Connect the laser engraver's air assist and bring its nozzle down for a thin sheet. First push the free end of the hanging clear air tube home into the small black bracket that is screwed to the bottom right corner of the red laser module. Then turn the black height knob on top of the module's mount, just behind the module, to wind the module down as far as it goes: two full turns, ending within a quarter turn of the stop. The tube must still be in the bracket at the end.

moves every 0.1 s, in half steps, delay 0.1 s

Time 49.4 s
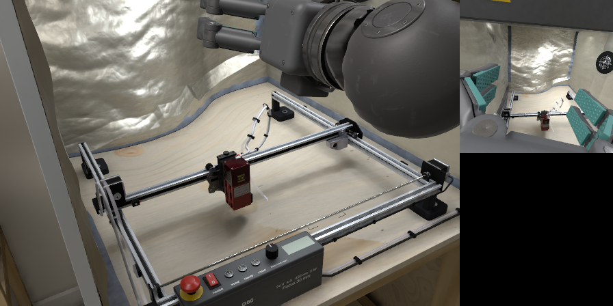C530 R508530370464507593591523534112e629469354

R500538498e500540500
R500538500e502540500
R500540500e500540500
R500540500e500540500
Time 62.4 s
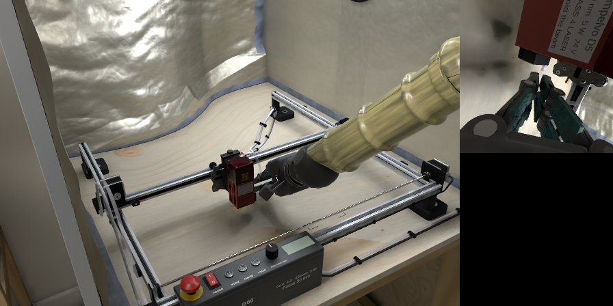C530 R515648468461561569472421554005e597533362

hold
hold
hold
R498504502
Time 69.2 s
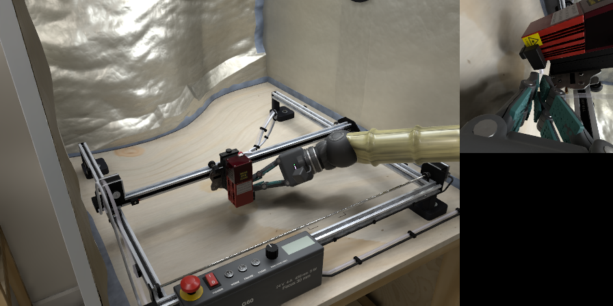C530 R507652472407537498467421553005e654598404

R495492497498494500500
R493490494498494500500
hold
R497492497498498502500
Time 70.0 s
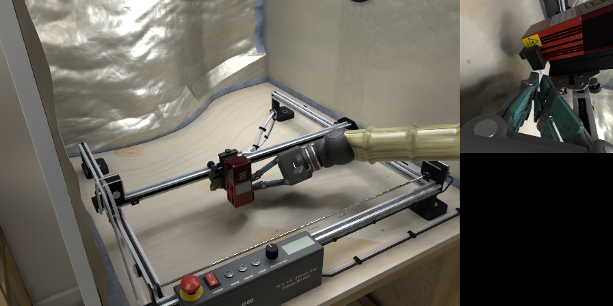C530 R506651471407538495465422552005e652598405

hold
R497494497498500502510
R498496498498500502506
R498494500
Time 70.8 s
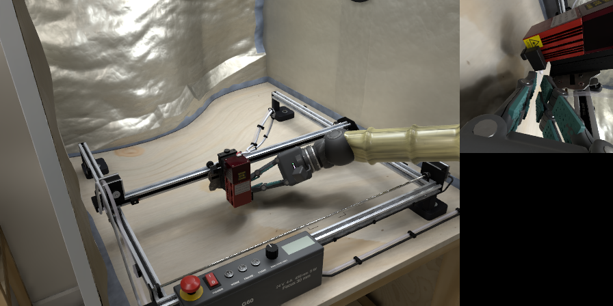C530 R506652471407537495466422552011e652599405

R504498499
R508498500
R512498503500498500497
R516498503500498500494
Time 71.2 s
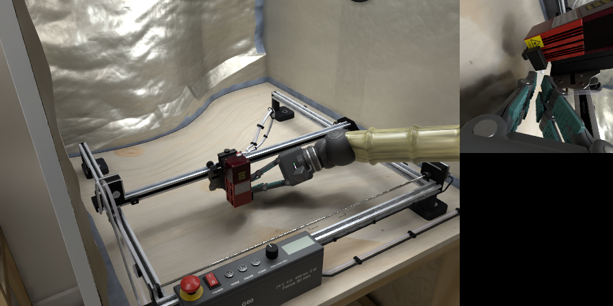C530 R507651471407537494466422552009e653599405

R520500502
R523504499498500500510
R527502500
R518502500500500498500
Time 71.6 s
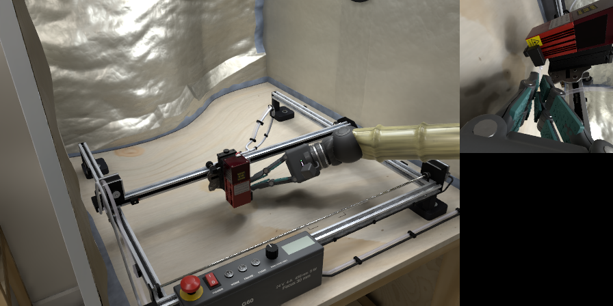C530 R512650471407536494466422552012e658598404

hold
hold
hold
hold
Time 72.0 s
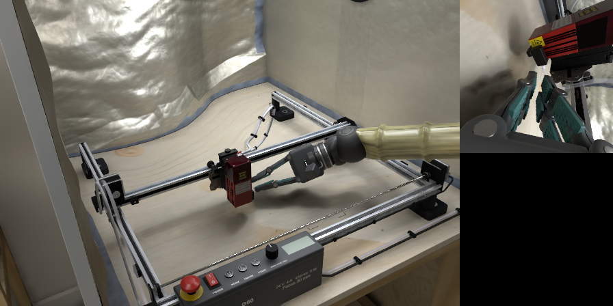C530 R513650472407537494466422552012e658598404

hold
R500500500
hold
hold
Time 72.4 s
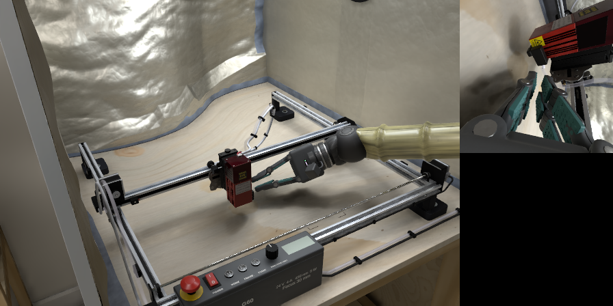C530 R513650472407537494466422552012e658598404

hold
hold
hold
hold
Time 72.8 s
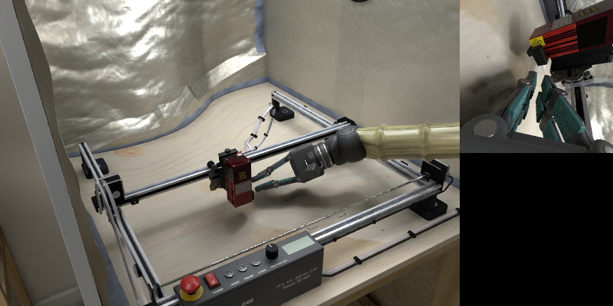C530 R513650472407537494466422552012e658598404

hold
hold
Re490478498
Re480460496
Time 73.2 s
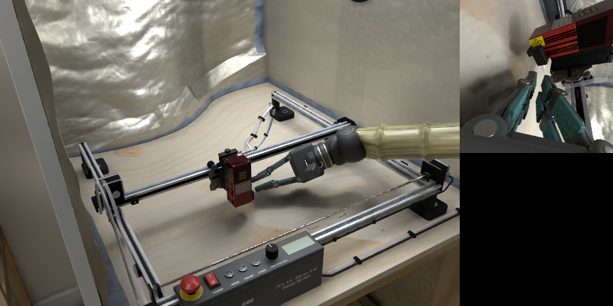C530 R513651472407537494466422552012e658596404

Re479456493
Re479460493
R500500498e477460493
Re473460492
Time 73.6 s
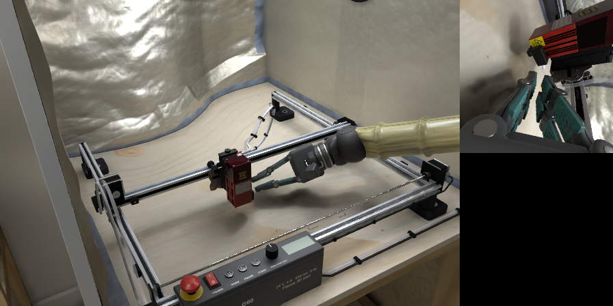C530 R513650472407537494466422552012e653587403

Re471460492
Re467460491
hold
hold
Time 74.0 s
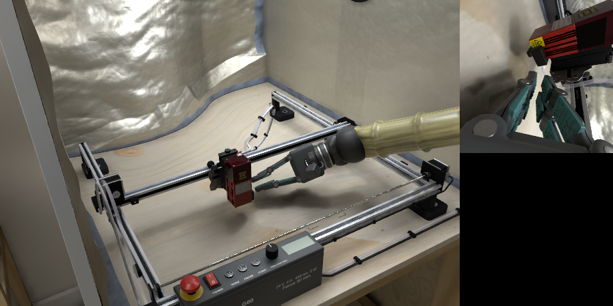C530 R513650471407537494466422552012e648580401

hold
hold
hold
R503492495485500503534
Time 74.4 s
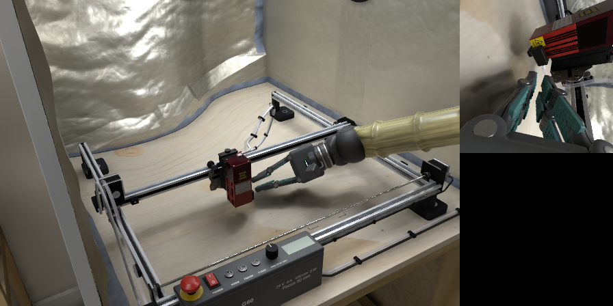C530 R513650472407537494466422552012e648580401

R508488490471498504500
R511486488466496505500
R507484487466496505500
R507484487466498505500
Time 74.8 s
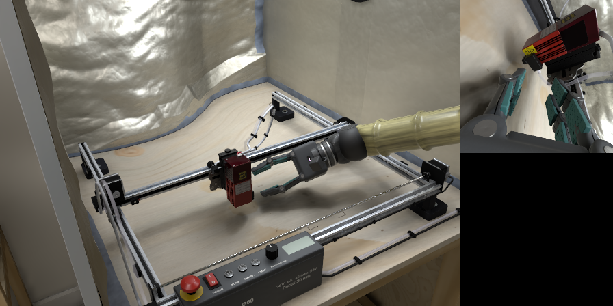C530 R515648469406531485467435568046e647581401

R509484488466498507500
R509484488464496507500
R507486487464496505500
R504486489466496505500
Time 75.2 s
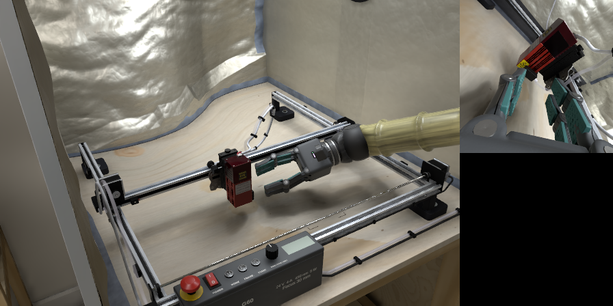C530 R517644467406522475468454583046e648583402

R502486490467496503500
R499488494467494503500
R495490495467492503500
R491492496467492501500
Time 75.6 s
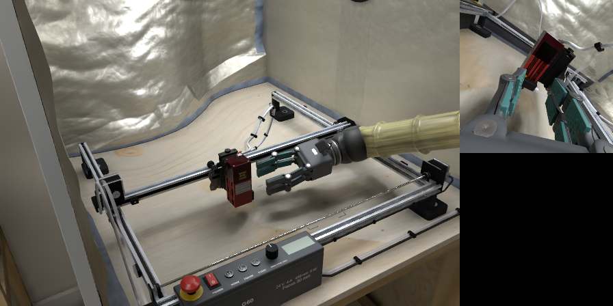C530 R517642465406512467465476590046e645587403

R491492496469492502500
R490492498467492501500
R492494498469494500500
R494496499482496500500
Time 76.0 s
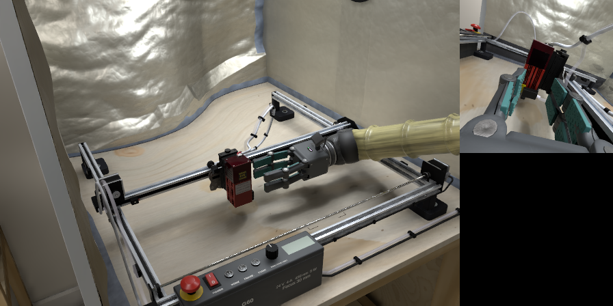C530 R515640465409503460460498591046e639592403

hold
R498498498
hold
hold
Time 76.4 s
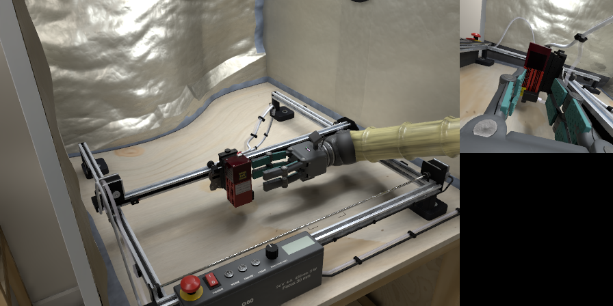C530 R514640465409502459459500591046e639593403

hold
R492498498
R484496497
R481496494
R481498492
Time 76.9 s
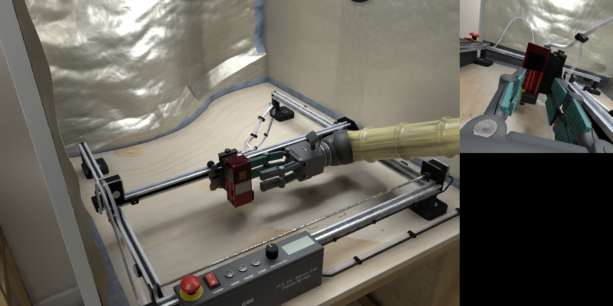C530 R512639464409502459459500591046e637593403

R482498490
R480500490
R484504490
R489508494
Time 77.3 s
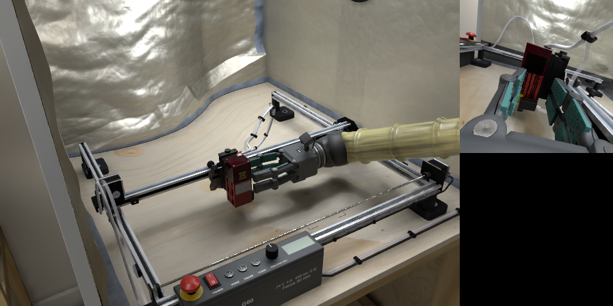C530 R508640462409502459459500591046e635593403

R495512497
R498512498
R498512498
R498512500
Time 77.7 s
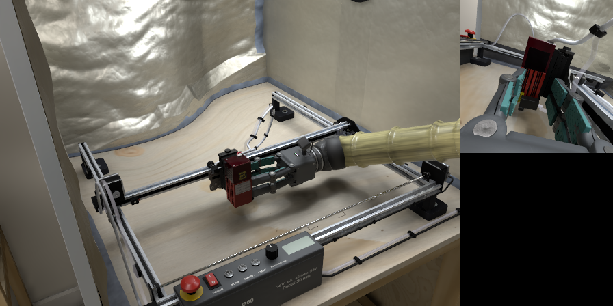C530 R507642462409502459459499591046e634594403

hold
hold
hold
hold
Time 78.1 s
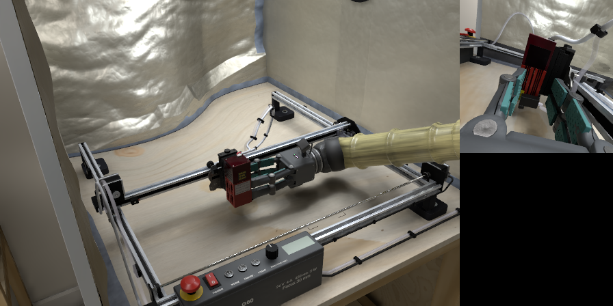C530 R507642462409502459459499591046e634595403

R500508498
R500510498
hold
hold
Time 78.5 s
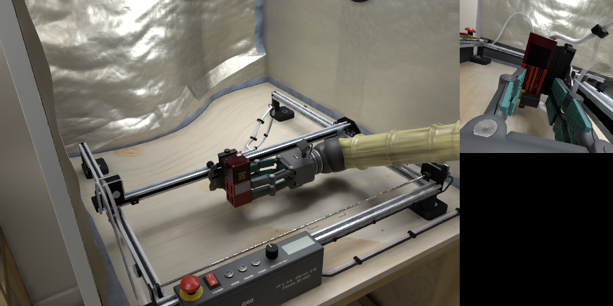C530 R507643462409502459459499591046e634595403

hold
hold
R500506500498500498478
hold
R500506498
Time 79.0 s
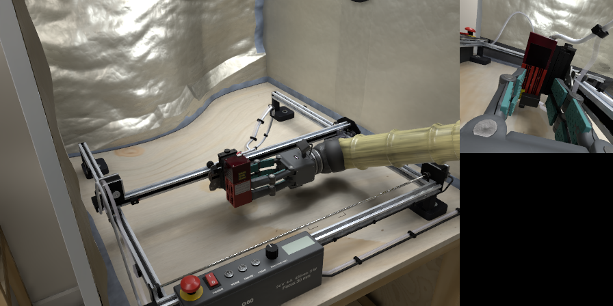C530 R507643462409502459459499591042e634595403

hold
hold
hold
hold
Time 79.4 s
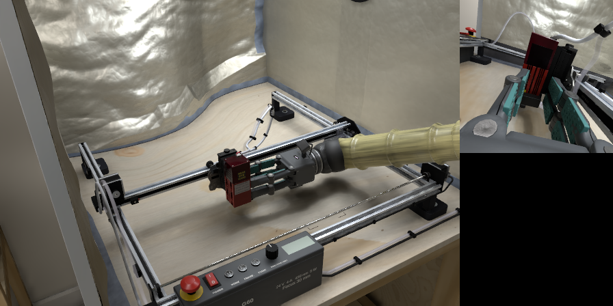C530 R507643462409502459459499591036e634595403

hold
hold
hold
hold
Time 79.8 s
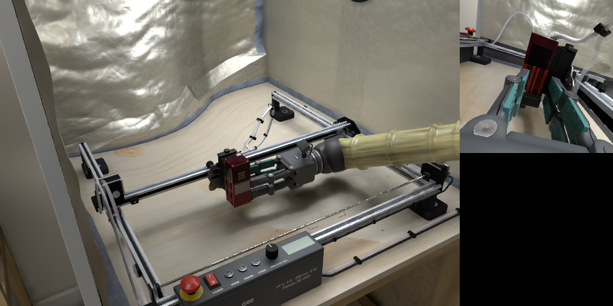C530 R507643462409502459459499591036e634595403

hold
hold
hold
hold
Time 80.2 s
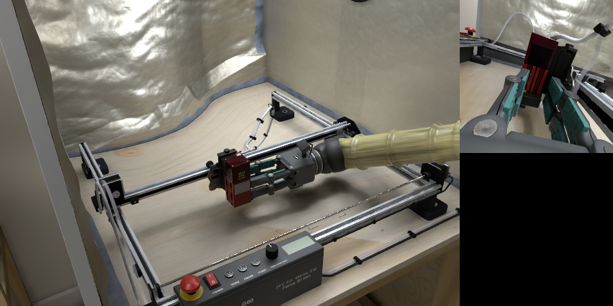C530 R507643462409502459459499591036e634595403

hold
hold
hold
hold
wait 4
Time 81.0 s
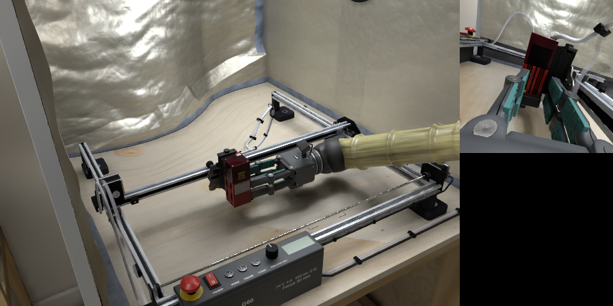C530 R507643462409502459459499591036e634595403

hold
hold
hold
hold
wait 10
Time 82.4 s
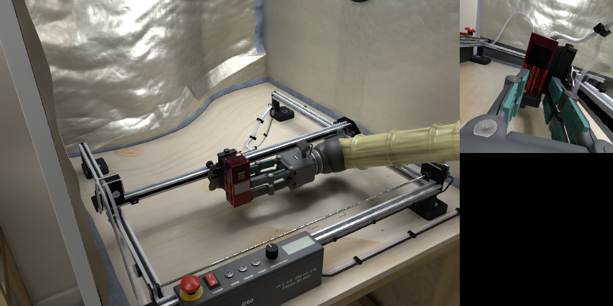C530 R507643462409502459459499591036e634595403

hold
hold
hold
hold
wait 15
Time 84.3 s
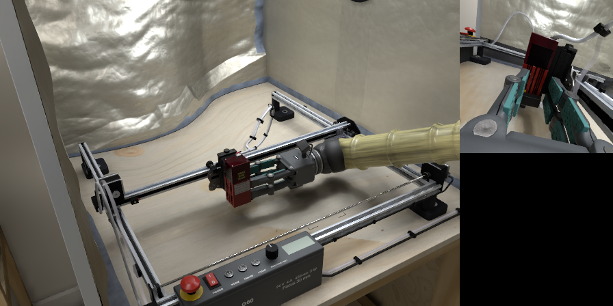C530 R507643462409502459459499591036e634595403

hold
R506506489
R513506478
R517504471
R516504473
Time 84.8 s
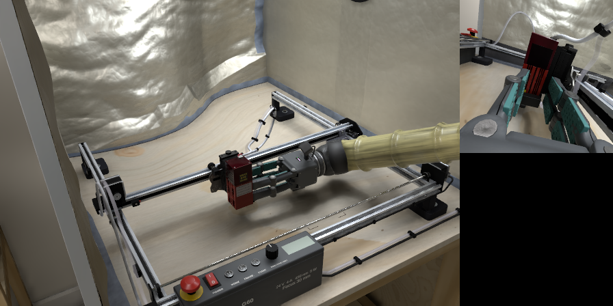C530 R509643458408502460460499591036e638592403

R510504482
hold
hold
hold
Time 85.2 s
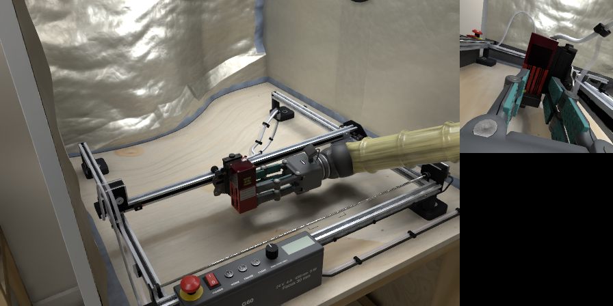C530 R510643456409502459459499591036e641591403

hold
hold
hold
R502502498498500498510
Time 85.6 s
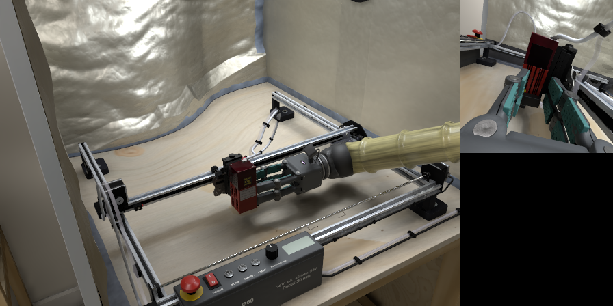C530 R510643456409502459459499591036e640591403

R502498498498500498509
hold
R500498502498500500500
hold
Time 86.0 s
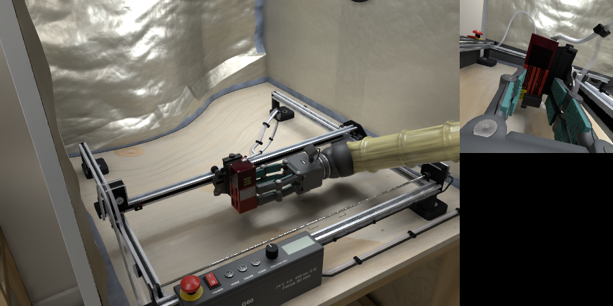C530 R510643456409502459459500591045e641590403

R500500500
hold
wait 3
R506490501
R513482505504500499500
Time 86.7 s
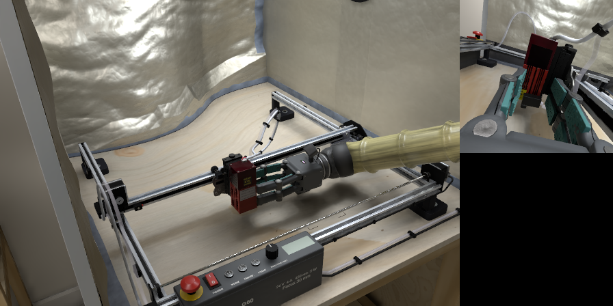C530 R511643456409502459459500591045e641590403

R522478505509498498500
R526478504513498497500
R526478502522498492500
R527474498533496491500e513440486
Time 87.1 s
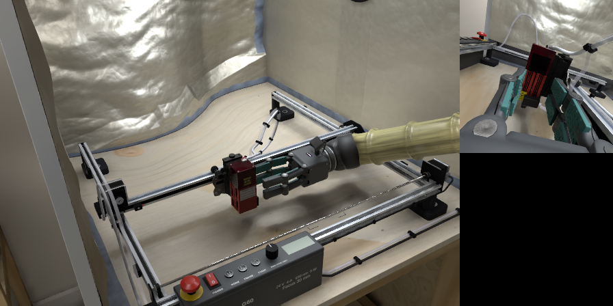C530 R516638457409507459459494591045e645583402

R520470492539492490500
R515468489544490487500
R507468487544488487500
R503462488546486487500
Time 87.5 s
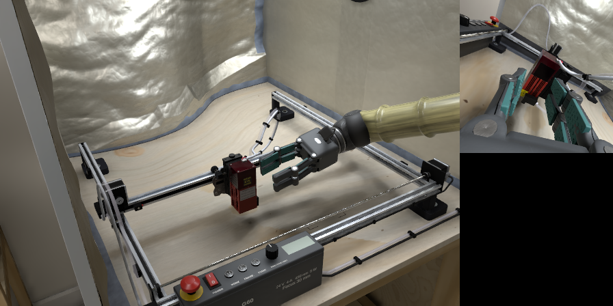C530 R520632456413527459452471583045e646569398

R498462489546486485500
R494462489544486485500
R488464487542482485500
R483466492542480485500
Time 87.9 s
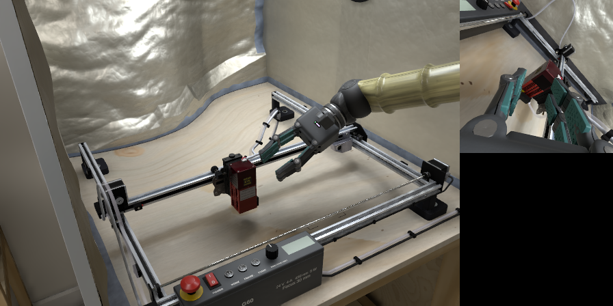C530 R519624453421548463440451564045e641554391

R475468495540478484500
R470470496540476484500
R466468497538474484500
R465472499536474483500
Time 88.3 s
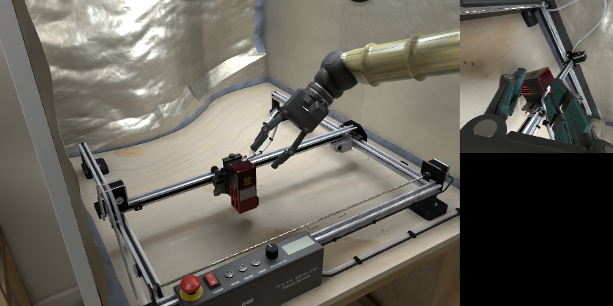C530 R514617452434568468425444535045e629546385

R467478503536472483500
R468484505534470483500
R470490506531470480500
R474496509529468480500
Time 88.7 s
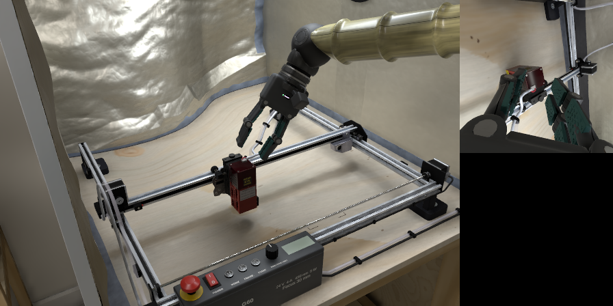C530 R507612453450583475414449503045e613544379

R473498511527466479500
R475500513527466479500
R477504513527464477500
R477502511525464477500
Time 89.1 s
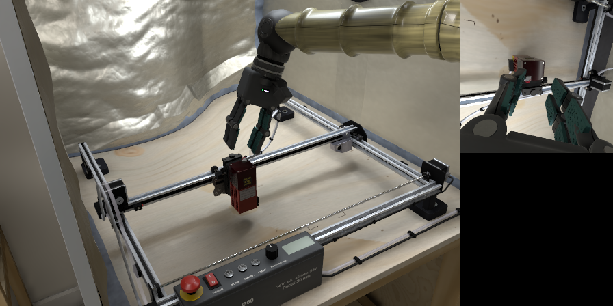C530 R502612456470594483411466471045e597550375

R479504510523464476500
R483506511522464476500
R488508510520464476500
R488506510518464475500
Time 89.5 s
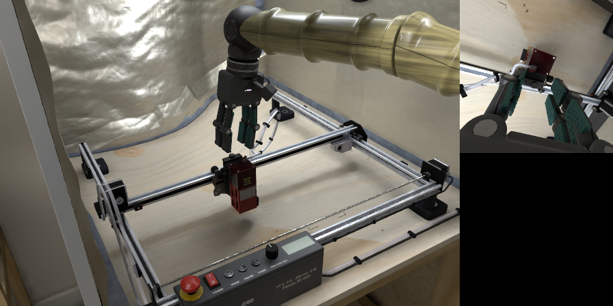C530 R498612458490599494418489443045e582560372

R493504505512478484500
hold
R504498501500500500500
hold
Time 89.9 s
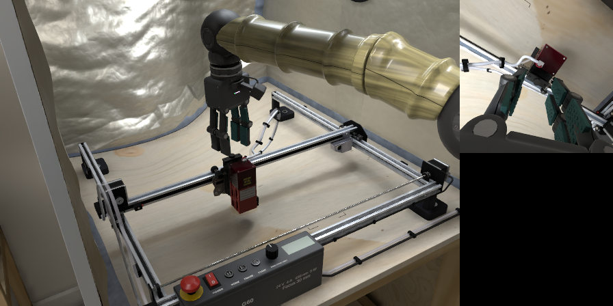C530 R497613459500600500426500432045e578564371

hold
hold
hold
hold
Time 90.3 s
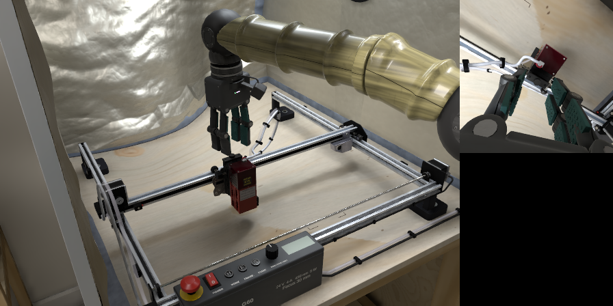C530 R496613459500600500426500432045e578564371

R502500500
hold
hold
hold
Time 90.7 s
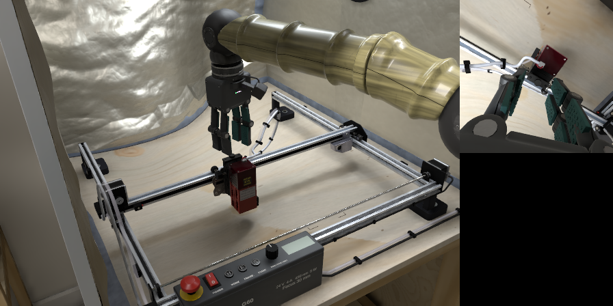C530 R497613459500600500426500433045e578564371

hold
R498510498500500500482
R499522496
R498524498
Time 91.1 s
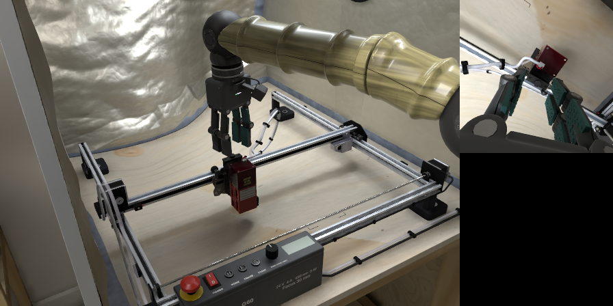C530 R497616459500600500426500433031e578563371

R498520500
R500516500
R500512500
hold
